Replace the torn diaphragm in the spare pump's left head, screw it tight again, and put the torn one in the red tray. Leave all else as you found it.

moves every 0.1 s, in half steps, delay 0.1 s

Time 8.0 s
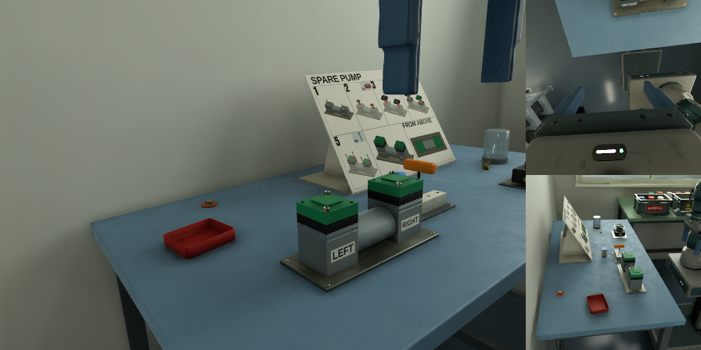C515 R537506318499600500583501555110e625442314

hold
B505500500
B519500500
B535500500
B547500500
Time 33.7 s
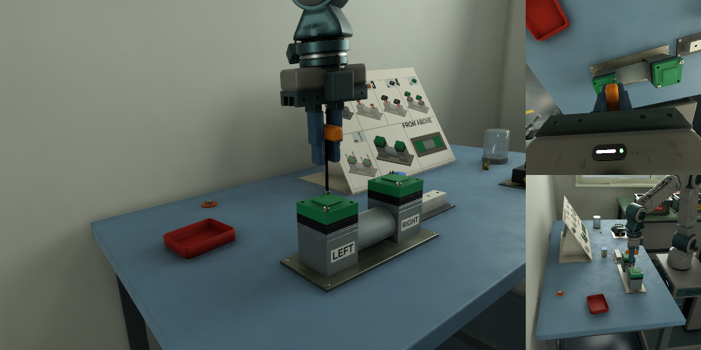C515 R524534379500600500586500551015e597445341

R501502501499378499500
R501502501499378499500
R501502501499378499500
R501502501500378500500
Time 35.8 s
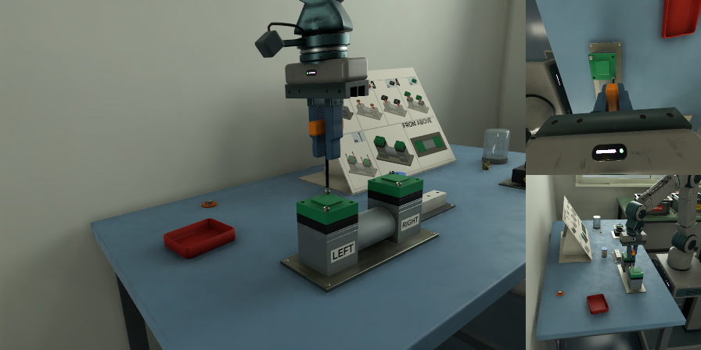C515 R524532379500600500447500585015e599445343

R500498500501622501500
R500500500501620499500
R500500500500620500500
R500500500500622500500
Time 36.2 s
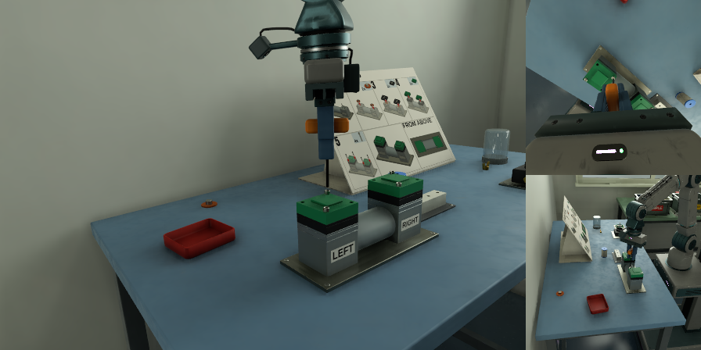C515 R524532379500600500527500596015e599445342

R500500500501622501500
R500500500501622501500
R500500500500620500500
R500500500500620500500
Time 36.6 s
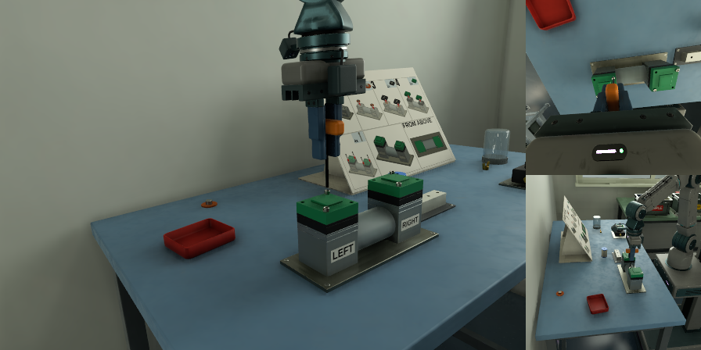C515 R524532379500600500590500544015e598445341

R500500500500622500500
R500500500503622500500e495500490
R501498499503622500500
R500500500501620501500
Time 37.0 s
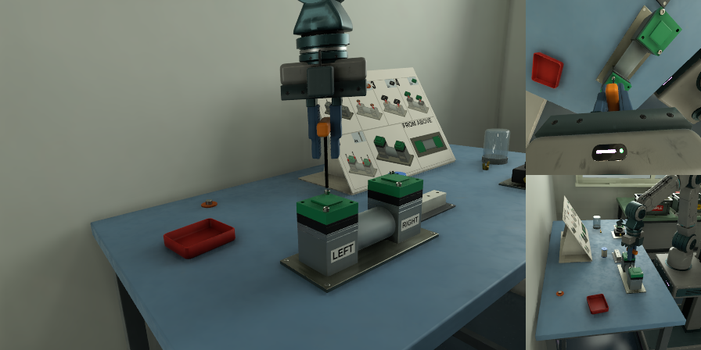C515 R524532379500600500593500463015e598445340

R501500501501618501500
R501500501500598500500
R499500499500574500500
R500502500500556500500
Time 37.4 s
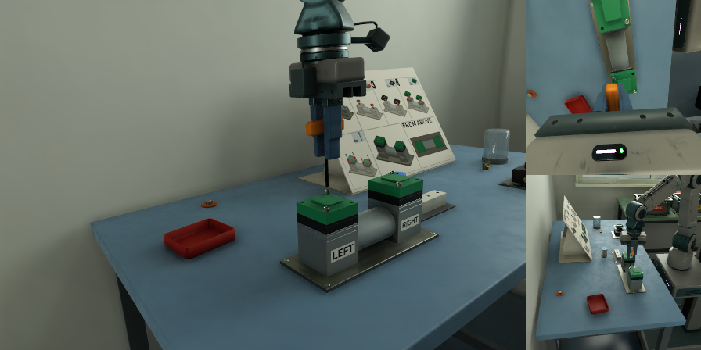C515 R524532379500600500540500408015e597445339

R500502500500544500500
R501508499500532500500
R500512500500520500500
R500510500500510500500
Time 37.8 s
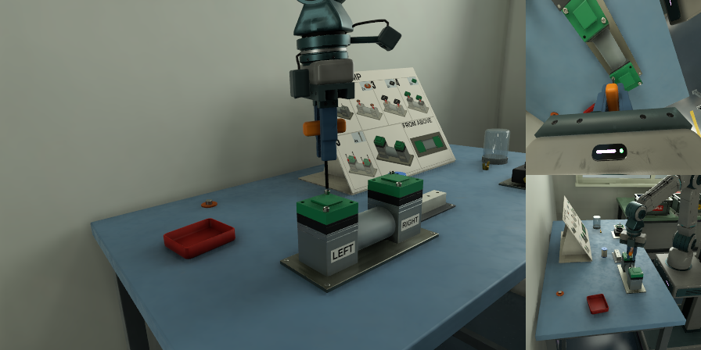C515 R524532379500600500508500400015e597445339

R500504500
hold
hold
R500502500500454500500
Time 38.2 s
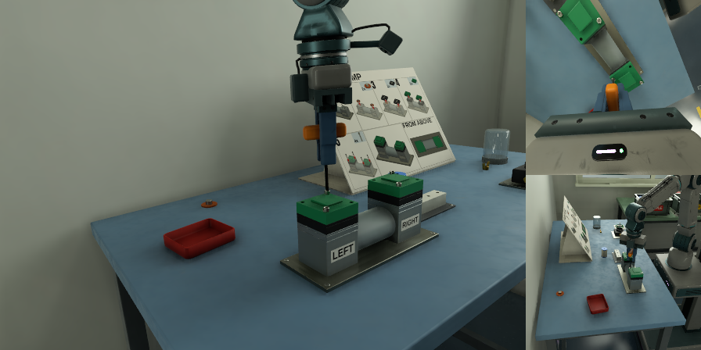C515 R524534379500600500504500400015e596445339

R500502500500406500500
R500502500500380500500
R500502500499378499500
R500502500499378499500
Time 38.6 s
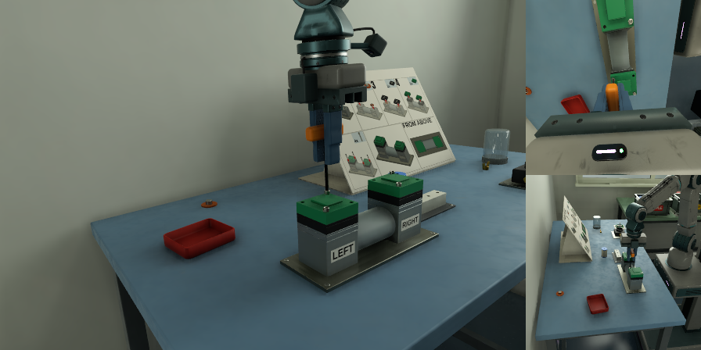C515 R524534379500600500559500420015e597445340

R500502500497376500500
R500502500497376500500
R500502500499376499500
R500502500499378499500
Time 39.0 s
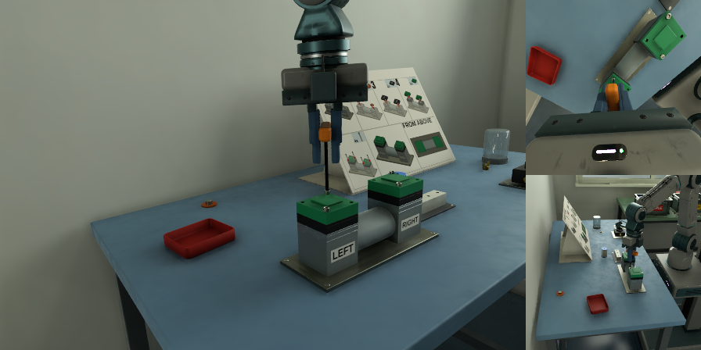C515 R524534379500600500600500491015e597445341

R500502500500378500500
R501502501497378500500
R501502501499378499500
R500504500499378499500
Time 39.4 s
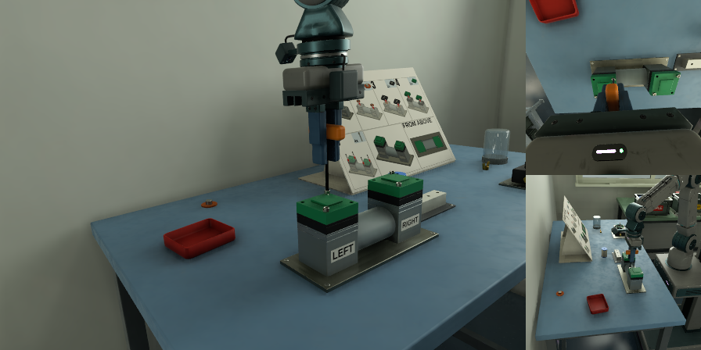C515 R524534379500600500573500568015e598445342

R501504499500378500500
R501504501500378500500
R501504501499378499500
R501504501499378499500
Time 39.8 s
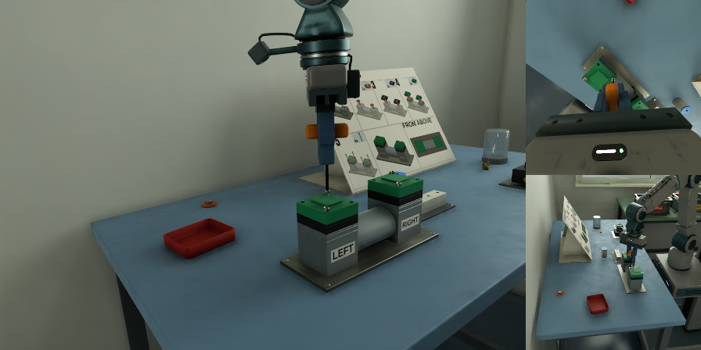C515 R524533379500600500499500600015e598445342

R501504501499378499500
R501504501500378500500
R501504501500378500500
R501504501500378500500
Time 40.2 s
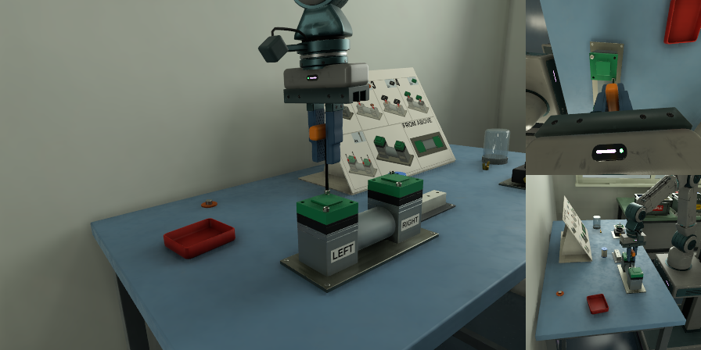C515 R524533379500600500425500566015e599445343

R501504501500378500500
R501504501500378500500
R501504501499382499500e496500499
R500504500501394499500
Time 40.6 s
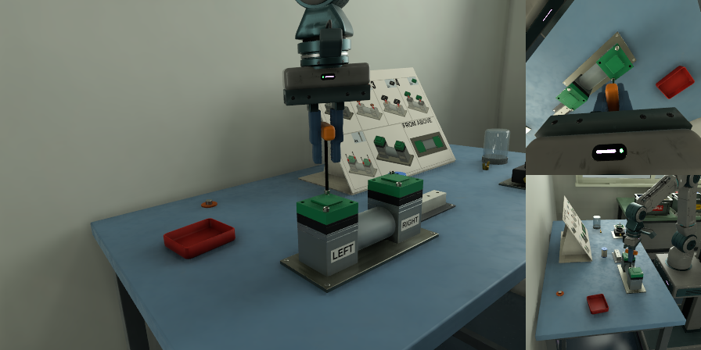C515 R524533379500600500401499488015e599445344

R500504500501410499500
R501504501500444500500
hold
hold
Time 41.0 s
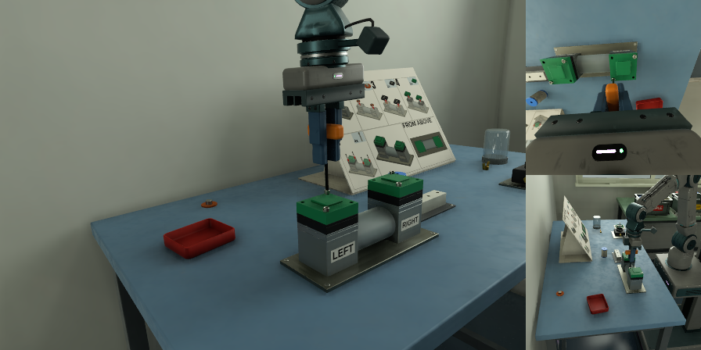C515 R524533379500600500420500440015e599445344

hold
R500496500501512499500
R500488500501528499500
R501486501500564500500
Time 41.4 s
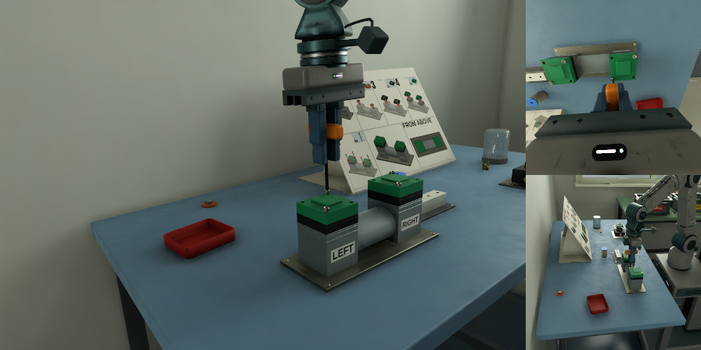C515 R524533379500600500417500444015e599445344

R501492501500598500500
R500500500500618500500
R499500499501620501500
R500500500503620500500
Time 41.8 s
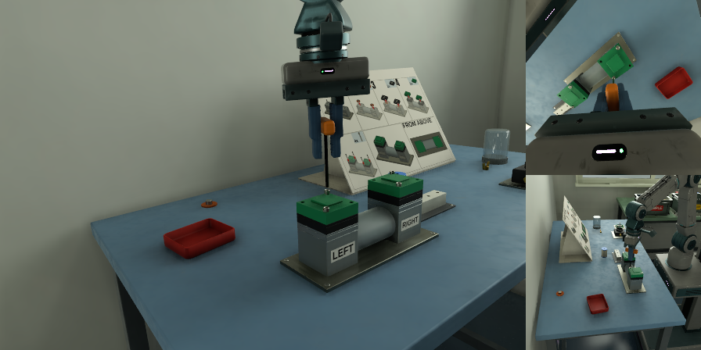C515 R524532379500600500400500507015e599445343

R500498500501622499500
R500500500500622500500
R500500500501622501500
R501500501501620501500
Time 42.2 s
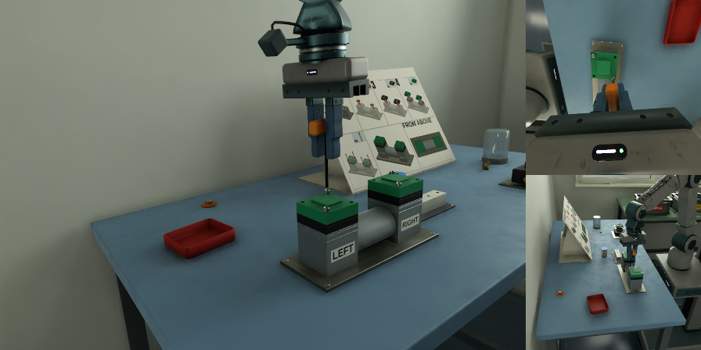C515 R524532379500600500438500579015e599445343

R500500500500620500500
R500500500500622500500
R500500500501622499500
R500500500501622499500
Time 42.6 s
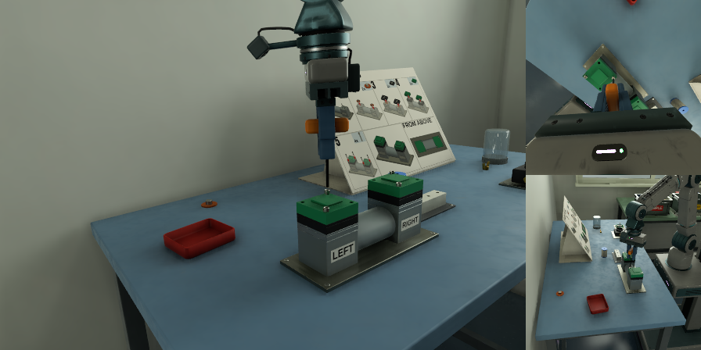C515 R524532379500600500517500599015e599445342

R500500500501620501500
R500498500501620501500
R500498500501622501500
R500500500500622500500
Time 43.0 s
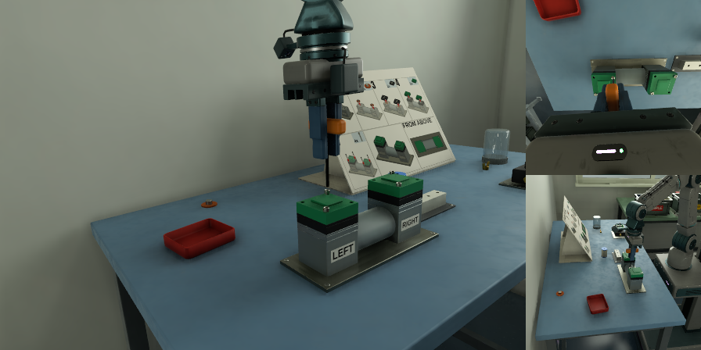C515 R524531379500600500584500554015e598445341

R500502500500622500500
R503500500501622501500
R500500500501622501500
R500498500501620501500
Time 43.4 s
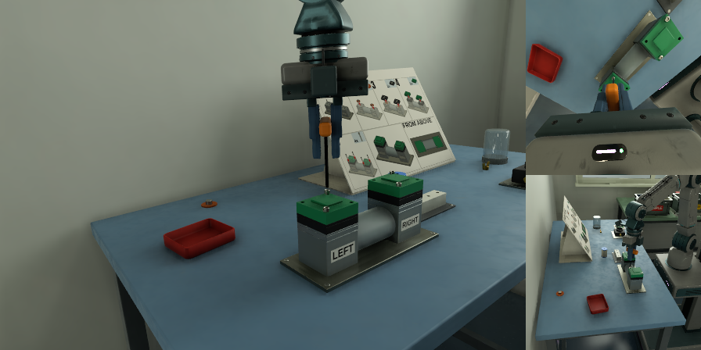C515 R524532379500600500596500473015e598445341

R500500500500620500500
R500500500501620499500
R500500500501616499500
R500502500501590501500
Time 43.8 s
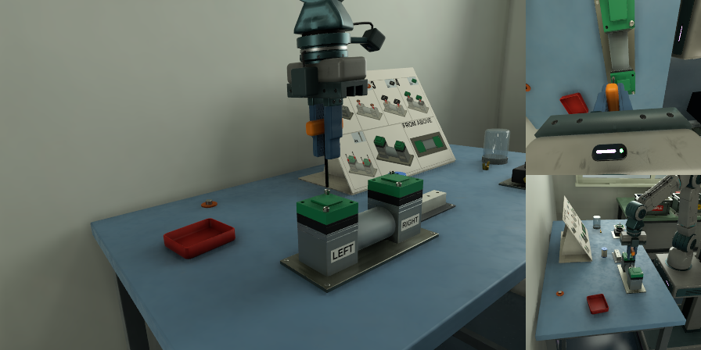C515 R524532379500600500545500411015e598445340

R501504501501562501500
R501508499500536500500
R500512500500522500500
hold
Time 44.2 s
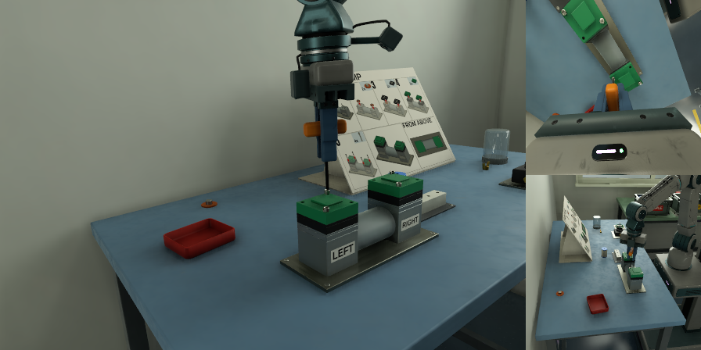C515 R524533379500600500506500400015e597445340

hold
hold
R500502500499454499500
R500502500499408499500
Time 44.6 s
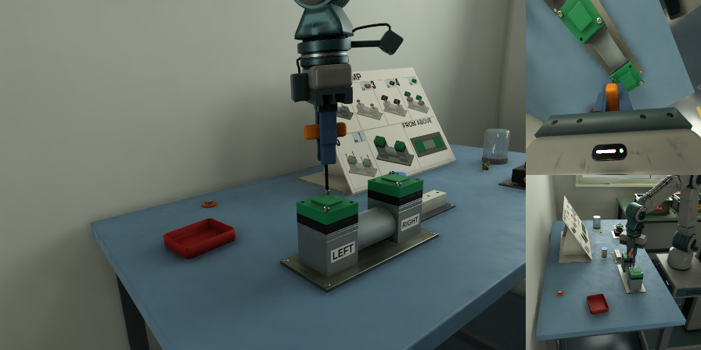C515 R524533379500600500505500400015e597445340

R500502500499380499500
R500502500500378500500
R500502500500378500500
R500502500499378499500
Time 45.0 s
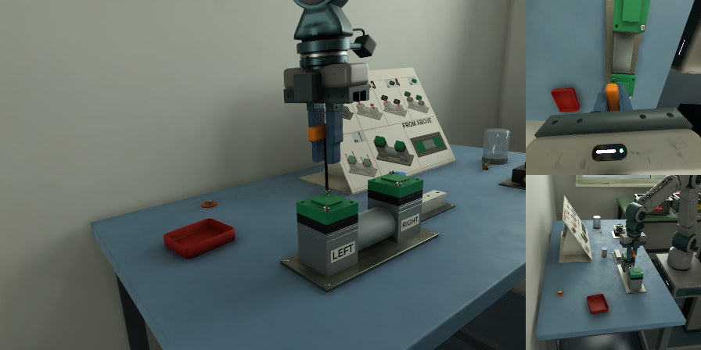C515 R524533379500600500575500434015e597445341

R500502500499378499500
R500502500499378499500
R501502499497378500500
R500502500499378499500
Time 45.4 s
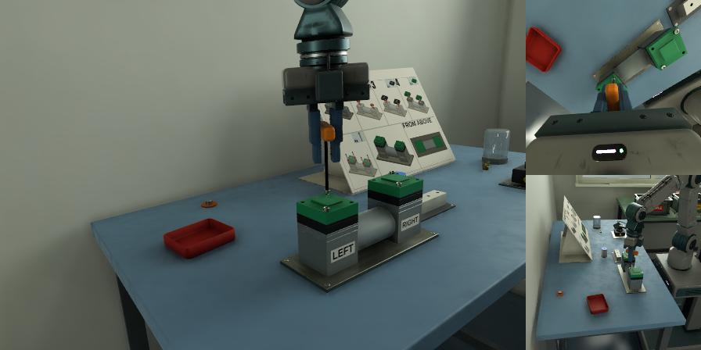C515 R524533379500600500599500512015e598445342

R501502499499378499500
R501502499499378499500e497500497
R503502500499378499500
R501502501499378499500
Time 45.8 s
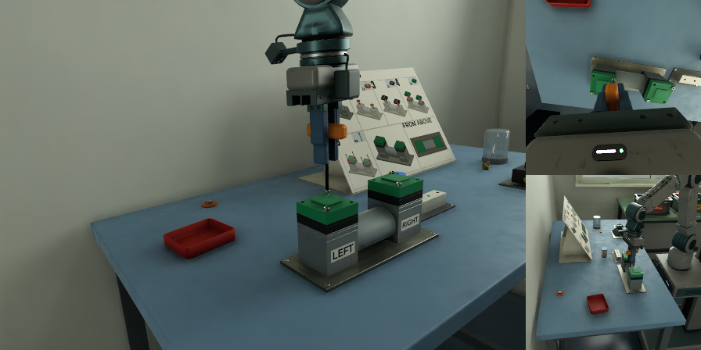C515 R524533379500600500558500582015e598445342

R501502501499378499500
R501502501499380499500
R503502500500380500500
R501502501500378500500
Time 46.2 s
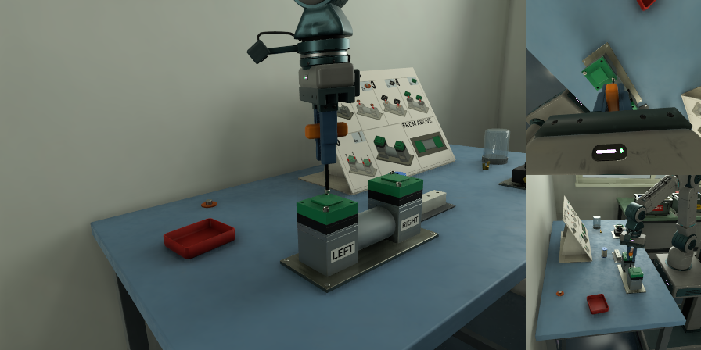C515 R524533379500600500478500598015e598445342

R501502501500378500500
R500502500500378497500
R501502501501378499500
R501504501500378500500
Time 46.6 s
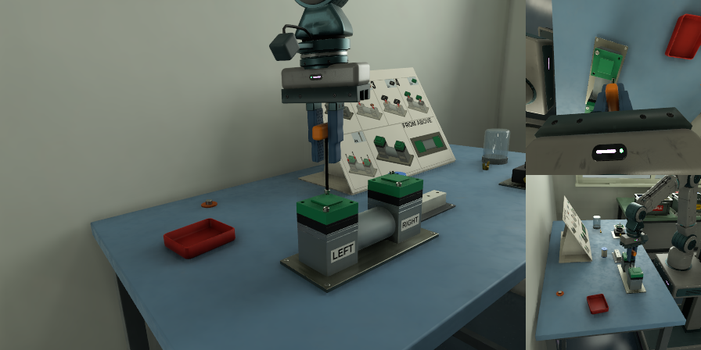C515 R524533379500600500413500549015e599445343

R501504501499380499500
R501504501499382499500
R501504501499392499500
R501504501500410500500
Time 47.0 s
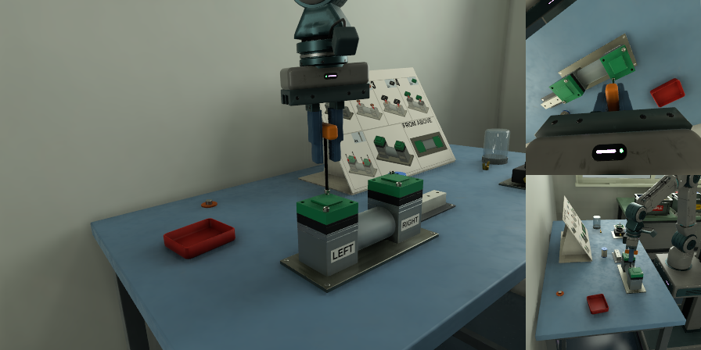C515 R524533379500600500405500469015e599445344

R500504500500446500500
hold
R501504501500496500500
hold
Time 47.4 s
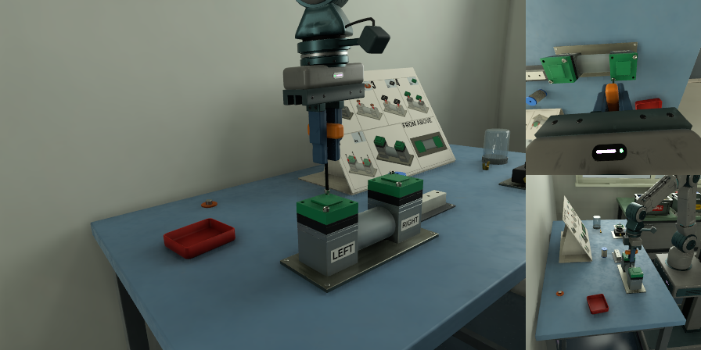C515 R524533379500600500420500440015e599445345

hold
R500494500501512499500
R500488500501530499500
R501488501500566500500
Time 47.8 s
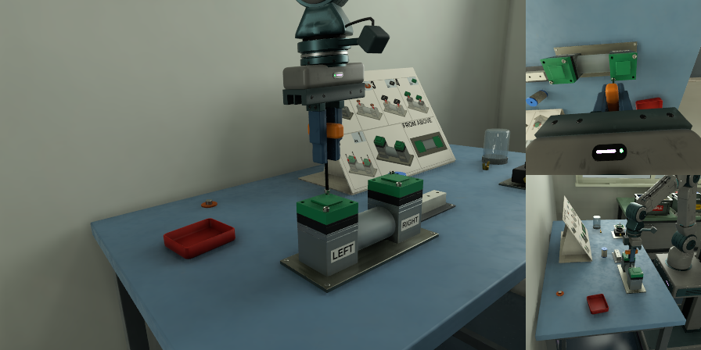C515 R524533379500600500417500444015e600445344

R501494501500598500500
R500498500500616500500
R499500499501620499500
R500500500501622501500
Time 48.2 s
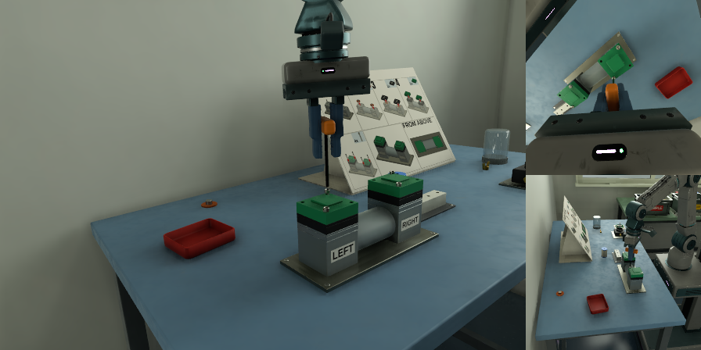C515 R524531379500600500400500507015e600445344

R500500500501622501500
R500498500500622500500
R500500500500620500500
R500500500501620499500
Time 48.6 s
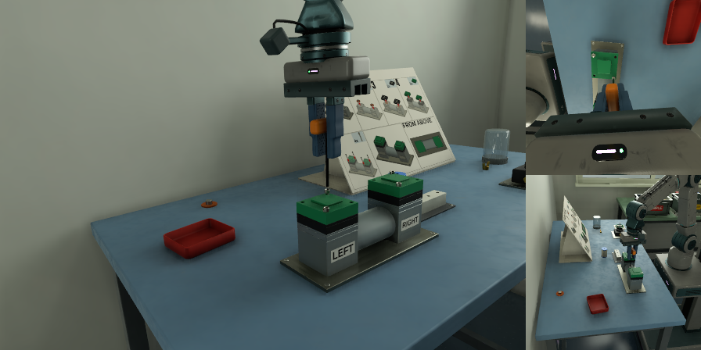C515 R524531379500600500438500579015e599444343

R500500500501622499500
R500500500500622500500
R500500500501622501500
R501498501501620501500
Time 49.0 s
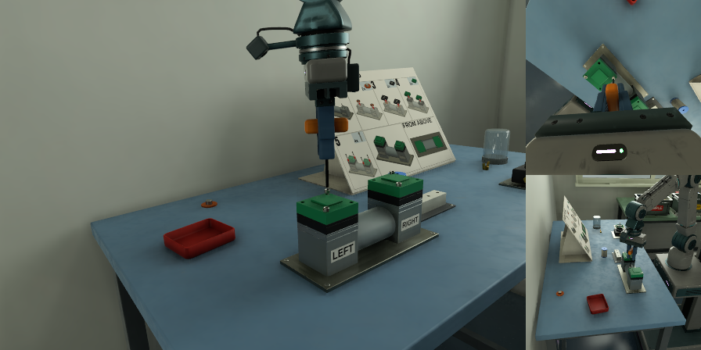C515 R524532379500600500517500599015e599445343

R500498500501620501500
R500500500500622500500
R500500500500622500500
R500500500500622500500
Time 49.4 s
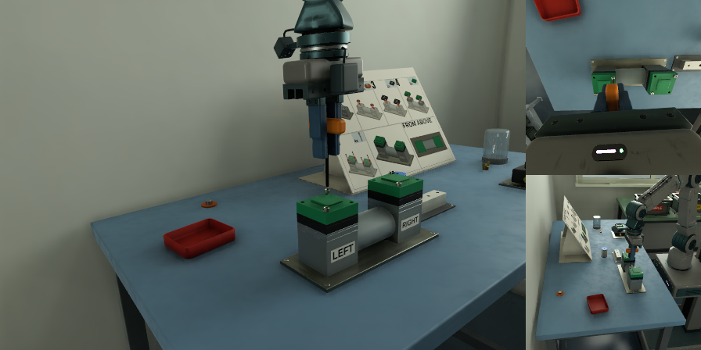C515 R524531379500600500585500553015e599444342

R500500500501622501500
R501500499503622500500
R500500500501620499500
R500500500500620500500
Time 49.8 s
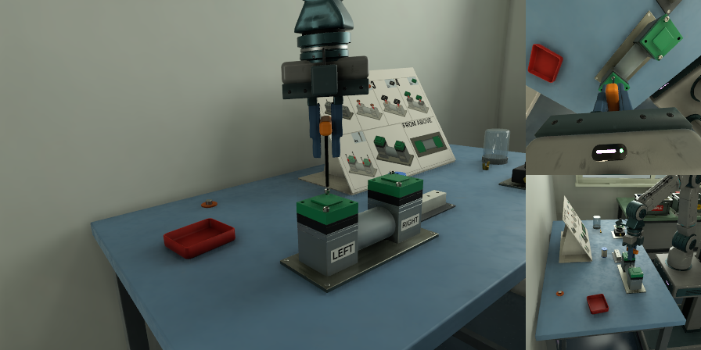C515 R524531379500600500596500473015e599444341

R500500500501622501500
R501500499501622501500
R500500500501614501500
R500502503500590500500
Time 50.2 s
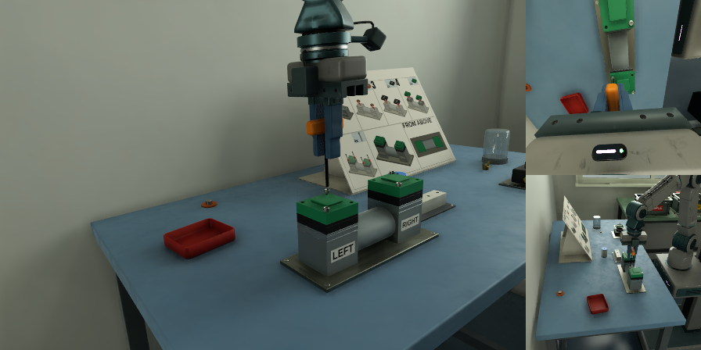C515 R524532378500600500545500410015e598444341

R500502500500562500500
R500508500500536500500
R500512500500520500500e493502493
R500510500500510500500
